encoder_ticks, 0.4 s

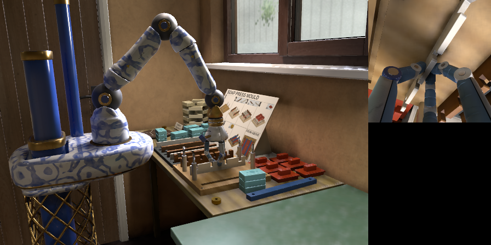R joints 16 37 -3 117 -1 25 -106, 450 -138 38, 1 -5 -100, 2 100 -4, 4, tips 0 -14 147, 8 4 144, -5 4 146. Torso joints 542. Base. Camera -78 -1224 468, 33 92 -21, 94 -35 -4
2225,2466,2013,3379,2037,2331,839,4,0,-14,147,8,4,144,-5,4,146,542,0,0,2048

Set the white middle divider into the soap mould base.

2223,2473,2012,3371,2036,2338,841,0,0,-8,144,6,1,143,-1,-1,144,542,0,0,2048
